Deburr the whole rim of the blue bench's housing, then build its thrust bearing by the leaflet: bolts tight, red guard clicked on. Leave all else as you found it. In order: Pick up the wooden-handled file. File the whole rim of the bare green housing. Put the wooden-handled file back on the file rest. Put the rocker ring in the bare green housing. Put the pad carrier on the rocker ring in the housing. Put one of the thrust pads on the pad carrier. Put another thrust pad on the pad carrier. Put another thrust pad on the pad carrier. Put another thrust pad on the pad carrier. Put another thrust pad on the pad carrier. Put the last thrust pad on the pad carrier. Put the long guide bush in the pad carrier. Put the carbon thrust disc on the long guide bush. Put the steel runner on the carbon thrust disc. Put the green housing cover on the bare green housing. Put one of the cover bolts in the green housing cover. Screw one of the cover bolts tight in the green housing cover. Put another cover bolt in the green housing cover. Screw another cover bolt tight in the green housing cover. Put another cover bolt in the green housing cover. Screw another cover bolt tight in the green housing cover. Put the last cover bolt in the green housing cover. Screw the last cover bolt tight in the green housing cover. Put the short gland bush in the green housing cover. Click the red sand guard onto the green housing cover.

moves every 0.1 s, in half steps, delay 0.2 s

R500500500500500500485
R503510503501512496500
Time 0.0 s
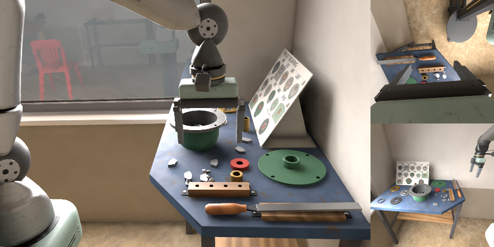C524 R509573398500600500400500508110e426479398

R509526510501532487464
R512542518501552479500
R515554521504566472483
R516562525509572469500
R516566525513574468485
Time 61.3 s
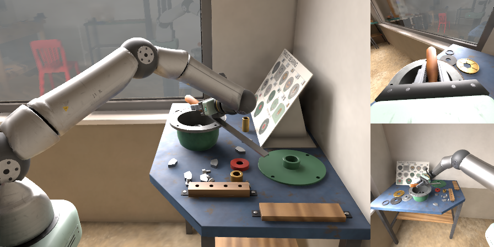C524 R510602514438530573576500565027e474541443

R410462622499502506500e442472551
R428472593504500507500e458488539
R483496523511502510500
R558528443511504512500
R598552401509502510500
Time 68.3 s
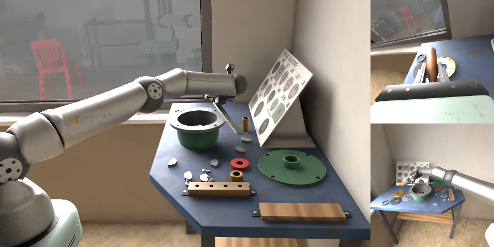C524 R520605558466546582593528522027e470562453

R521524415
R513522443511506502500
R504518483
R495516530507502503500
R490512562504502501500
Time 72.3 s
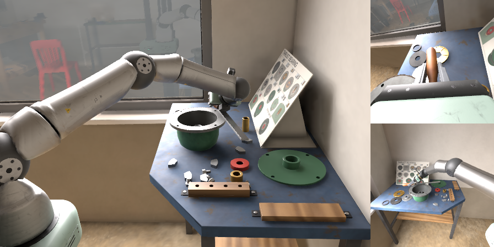C524 R523609547473554580596520518027e466552455

R494502545513504501500
R504502501515504503500
R513508450
R520514411509504504500
R516516410507502503500
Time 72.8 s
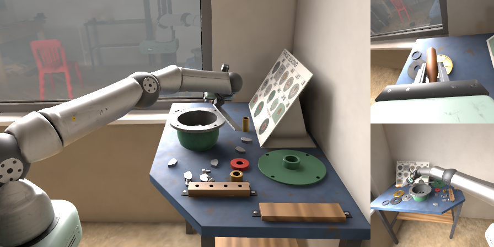C524 R521609557474554580596520519027e466555456

R509516451
R501516496505502503500
R494516543503502503500
R486512579503500503500
R484508588502500501500
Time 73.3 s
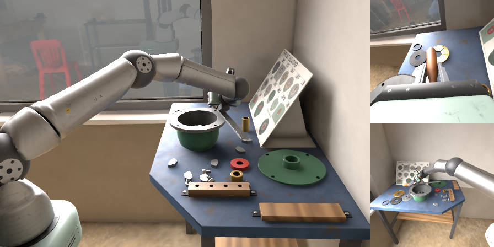C524 R523609544474555580597520517027e466549454

R490504562509502502500
R498504525515504503500
R510506473e492462502
R517512424509504502500
R519512405507504503500
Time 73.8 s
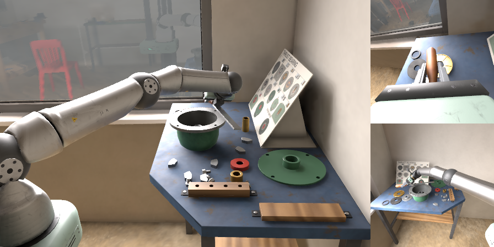C524 R520609558473555579596520519027e466558456

R508514438
R503516487
R494516536503500503500
R485514577500500502500
R484512588
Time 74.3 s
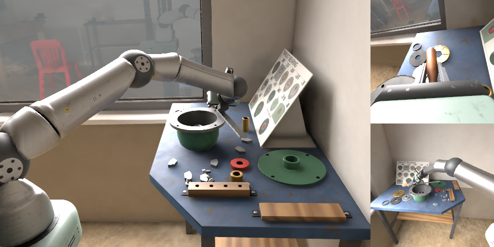C524 R523609545475556579597520517027e465549455

R489506558511502502500
R499506523515504503500
R501508506515504505500
hold
hold
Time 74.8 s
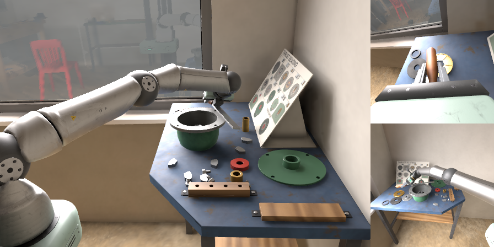C524 R520610559474556578596520518027e466560457

hold
R512510456511504504500
R519510407509504502500e489408490
R513512417507504504500
R505516468
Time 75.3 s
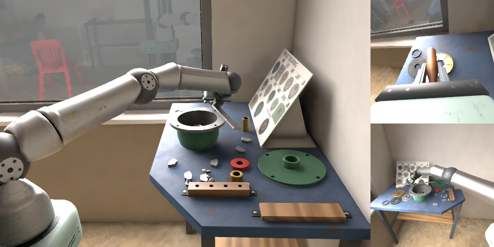C524 R521609552474556579596519518027e465549456

R496518517503500503500
R491518558502500501500
R485514586502500501500
R485510575
R495506540513504503500
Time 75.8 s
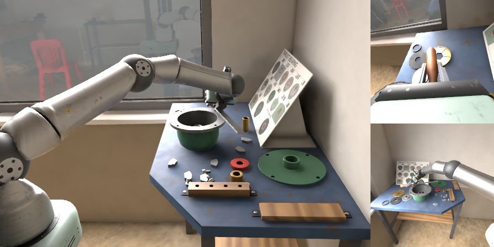C524 R520610553474559577596520518027e465556457

R507506494515504503500
R513508441511502504500
R518510401505502503500e489408486
R513512417e495438487
hold
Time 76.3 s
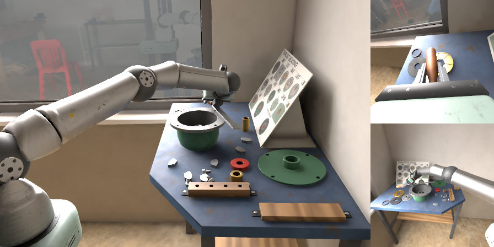C524 R520610552474557578596519518027e464549456

R499516515503502503500
R492518551
R485516575502500501500
R486512581
R490510560509502502500
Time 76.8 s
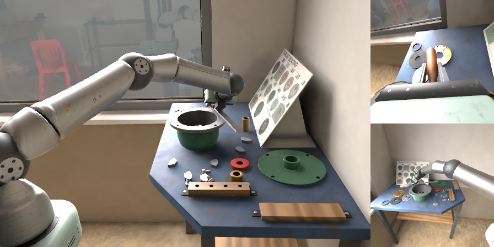C524 R519611555474560576596520517027e464554457

R496506528515504503500
R506506482
R514510437507504503500
R517510406505502503500e489414490
R512512427
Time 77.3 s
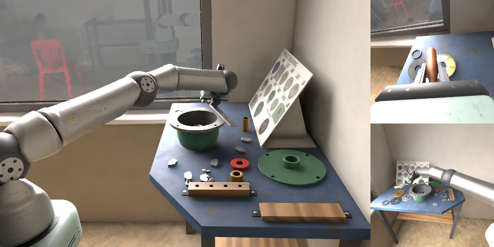C524 R518610558475559577597519517027e464553457

R505514468
R495518515503502503500
R490518552500502502500
R485518575
R485514577504500501500
